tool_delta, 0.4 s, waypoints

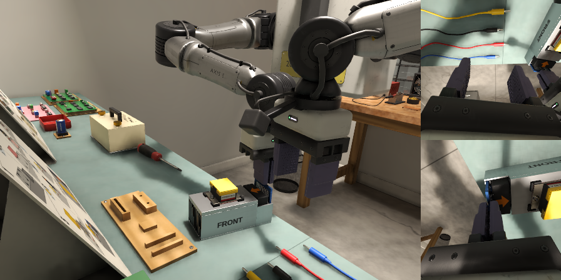R 119 274 561, 1 100 -1, -91 0 -41, 3. L 135 187 384, 1 100 0, -41 0 91, 60. Camera 368, 1 34 94, 100 -3 0

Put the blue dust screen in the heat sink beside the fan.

R500500515500500500502 L500500500500500500500
